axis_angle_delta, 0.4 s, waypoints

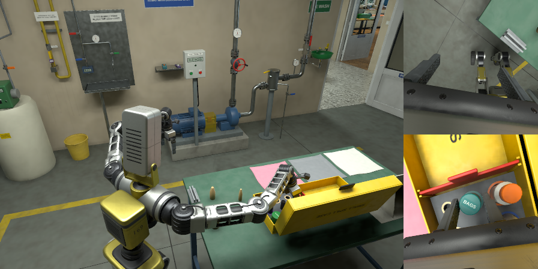R 637 -457 85, 33 -26 -91, -63 -78 0, 44. L 390 221 252, 0 0 -100, -21 -98 0, 110. Base. Camera -441 -740 1037, 66 57 -49, 64 -77 -2

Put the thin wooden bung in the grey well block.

right position: -1.2 3.4 4.0; rotation: -0.33 -0.94 0.01 0.3
left position: -0.1 0.1 0.0
base: 0.0 0.0 0.0
